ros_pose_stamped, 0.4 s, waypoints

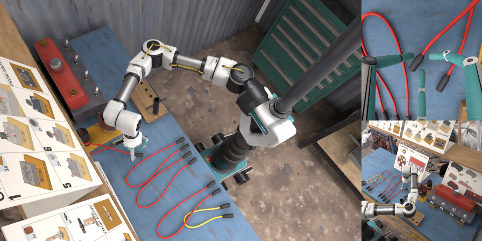R 555 -177 34, 1 11 -99, -47 -88 -10, 34, tips 0 -24 199, 20 12 199, -20 11 199. Camera 664 140 1218, -29 -28 -91, -87 47 13
pose: {position: {x: 0.5555, y: -0.1769, z: 0.0337}, orientation: {x: -0.969, y: 0.240, z: 0.009, w: 0.055}}
gripper: {position: 0.0339}
thumb: {thumb_x: 0.0000, thumb_y: -0.0235, thumb_z: 0.1995}
index: {index_x: 0.0203, index_y: 0.0116, index_z: 0.1994}
middle: {middle_x: -0.0202, middle_y: 0.0115, middle_z: 0.1995}

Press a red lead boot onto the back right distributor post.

pose: {position: {x: 0.5534, y: -0.1753, z: 0.0210}, orientation: {x: -0.968, y: 0.237, z: 0.038, w: 0.069}}
gripper: {position: 0.0340}
thumb: {thumb_x: 0.0000, thumb_y: -0.0237, thumb_z: 0.1995}
index: {index_x: 0.0200, index_y: 0.0114, index_z: 0.1990}
middle: {middle_x: -0.0199, middle_y: 0.0122, middle_z: 0.1992}
